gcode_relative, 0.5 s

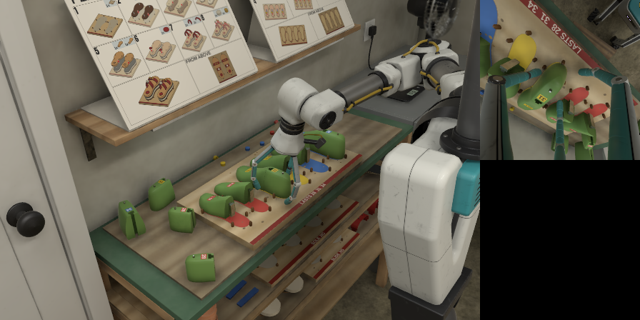R 494 -194 57, 22 1 -98, -18 98 -3, 89, tips 0 -51 200, 44 25 199, -44 25 200. Base. Camera -148 606 785, 59 -61 -53, -74 -67 -5

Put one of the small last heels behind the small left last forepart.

G91 G1 X-0.5 Y-5.0 Z33.9 A0.6 B0.3 C-1.7 S89.9
